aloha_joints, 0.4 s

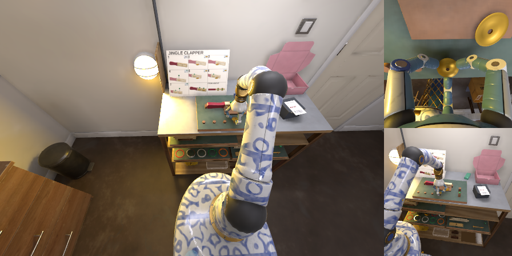R joints 16 48 3 81 -7 57 111, 563 -146 41, -12 -3 -99, -51 -85 9, 36, tips 0 -27 132, 22 12 132, -22 13 131. Torso joints 530. Base. Camera 13 148 725, 59 -3 -81, -5 -100 0
[0.285, 0.844, 0.048, 1.411, -0.114, 0.996, 1.932, 0.25, 0.000, -0.027, 0.132, 0.022, 0.012, 0.132, -0.022, 0.013, 0.131, 0.530, 0.000, 0.000, 0.000]

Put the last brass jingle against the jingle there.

[0.351, 0.914, 0.059, 1.187, -0.083, 1.079, 1.841, 0.15, 0.000, -0.024, 0.131, 0.018, 0.011, 0.131, -0.019, 0.011, 0.130, 0.530, 0.000, 0.000, 0.000]
